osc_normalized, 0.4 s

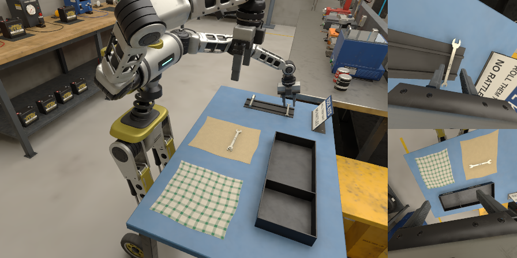R 406 -93 444, 0 0 -100, 0 100 0, 110. L 574 517 47, 27 3 -96, 96 8 27, 38. Base. Camera 543 -762 719, -30 74 -60, 91 40 4

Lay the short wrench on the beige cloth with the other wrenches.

[0.000, 0.000, 0.000, 0.000, 0.000, 0.000, -1.00, 0.004, 0.000, -0.151, 0.002, -0.005, 0.007, 0.31, 0.000, 0.000, 0.000]
